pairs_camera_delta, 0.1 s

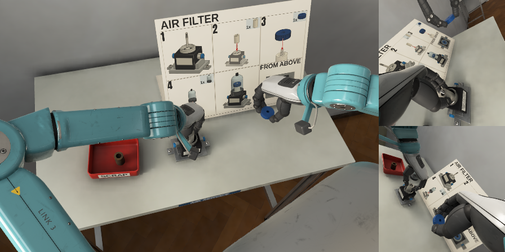R 183 -33 743, -5 50 86, -61 -70 37, 22, tips 15 27 124, 24 63 125, 6 65 125. L 0 19 816, -4 50 86, -53 72 -45, 18, tips 15 -30 124, 24 -63 125, 6 -62 125. Base. Camera 799, 5 -50 -86

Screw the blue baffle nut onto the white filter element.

R: position x=+0 y=+0 z=+0 grip=-15 thumb thumb_x=+2 thumb_y=+20 thumb_z=-6 index index_x=-2 index_y=-10 index_z=-3 middle middle_x=-1 middle_y=-10 middle_z=-4 | L: position x=+0 y=+0 z=+0 grip=+2 thumb thumb_x=+0 thumb_y=+0 thumb_z=+0 index index_x=-1 index_y=-2 index_z=+0 middle middle_x=+0 middle_y=-2 middle_z=+0 | base forward=+0 left=+0 turn_left=+0.0
